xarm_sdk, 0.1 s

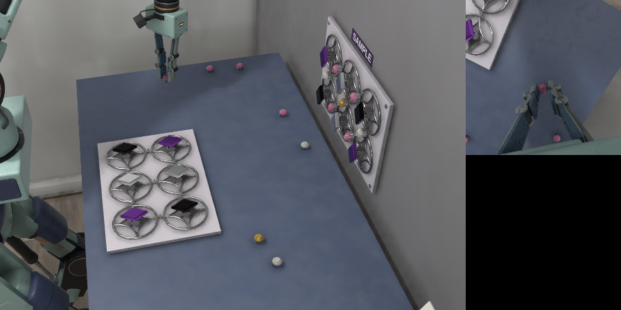R 444 318 95, -10 -9 -99, -68 73 0, 20. Base. Camera 339 -1037 1010, 15 73 -67, 98 -22 -1
arm.set_servo_cartesian([444.5, 317.7, 95.5, 180.0, -7.5, -137.2])
arm.set_gripper_position(125)
base.move(0.0, 0.0, 0.0)

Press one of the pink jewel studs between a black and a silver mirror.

arm.set_servo_cartesian([418.4, 263.7, 95.5, 179.9, -8.2, -138.4])
arm.set_gripper_position(108)
base.move(-0.2, -0.2, 0.0)
